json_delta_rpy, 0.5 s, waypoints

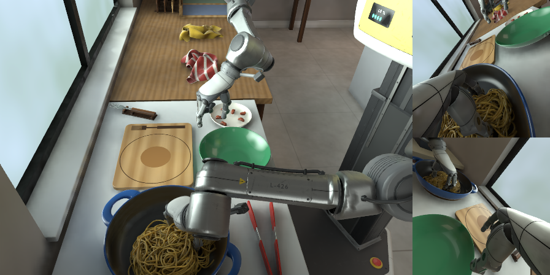R 491 -211 131, 0 0 -100, 100 6 0, 47, tips 11 7 134, 16 93 136, 6 47 80, -11 43 71. L 679 67 35, 0 0 -100, -17 99 0, 51, tips 11 -4 134, 25 -67 136, 7 -75 136, -11 -76 132. Base. Camera 816 467 705, -31 -69 -65, -92 40 2

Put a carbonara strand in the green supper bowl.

{"right": {"position": {"x": -75.2, "y": -103.6, "z": -10.4}, "rotation": {"roll": 0.1, "pitch": 0.2, "yaw": 4.4}, "grip": 0.21, "thumb": {"thumb_x": 3.0, "thumb_y": 16.7, "thumb_z": 0.0}, "index": {"index_x": 0.0, "index_y": -17.8, "index_z": -1.0}, "middle": {"middle_x": 0.0, "middle_y": -0.3, "middle_z": -0.2}, "ring": {"ring_x": 0.2, "ring_y": 0.6, "ring_z": -0.1}}, "left": {"position": {"x": 0.0, "y": 0.0, "z": -0.5}, "grip": 0.30, "thumb": {"thumb_x": 0.5, "thumb_y": -4.5, "thumb_z": 0.3}, "index": {"index_x": -0.4, "index_y": 10.5, "index_z": -1.0}, "middle": {"middle_x": 0.1, "middle_y": 10.0, "middle_z": -0.9}, "ring": {"ring_x": 0.0, "ring_y": 10.4, "ring_z": -0.8}}, "base": {"forward": 0.0, "left": 0.1, "turn_left": 0.0}}
